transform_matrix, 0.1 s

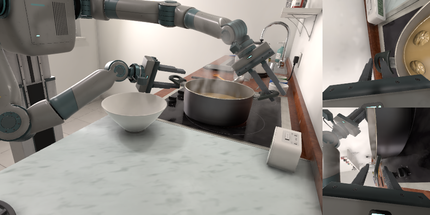R 628 170 96, 58 80 -18, -29 -1 -96, 55. L 982 161 101, 69 -15 -71, -72 -2 -69, 25. Camera 937 -602 311, -41 83 -38, 89 46 4
right matrix: 0.761 -0.295 0.577 0.628 -0.606 -0.007 0.796 0.170 -0.230 -0.956 -0.184 0.096; gripper: 0.055
left matrix: -0.089 -0.719 0.689 0.982 -0.988 -0.024 -0.153 0.161 0.126 -0.695 -0.708 0.101; gripper: 0.025

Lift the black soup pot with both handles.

right matrix: 0.761 -0.295 0.578 0.628 -0.607 -0.007 0.795 0.170 -0.230 -0.955 -0.184 0.096; gripper: 0.015
left matrix: -0.089 -0.717 0.691 0.982 -0.988 -0.024 -0.151 0.161 0.125 -0.697 -0.707 0.101
